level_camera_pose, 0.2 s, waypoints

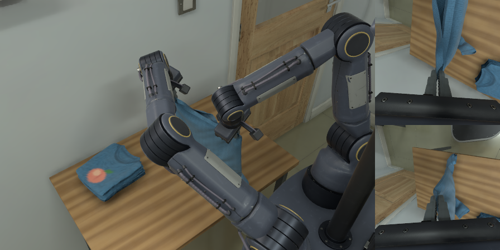R 127 757 753, 18 89 42, -61 43 -66, 4. L -68 758 933, 18 88 43, -60 45 -66, 4. Base. Camera 1105, -2 69 72, 100 2 0
R532689438518589542439543434004 L483689483518588543440545434004 B500500500

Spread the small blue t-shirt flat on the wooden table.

R535679442516588545439545435004 L487679487517587546439546435004
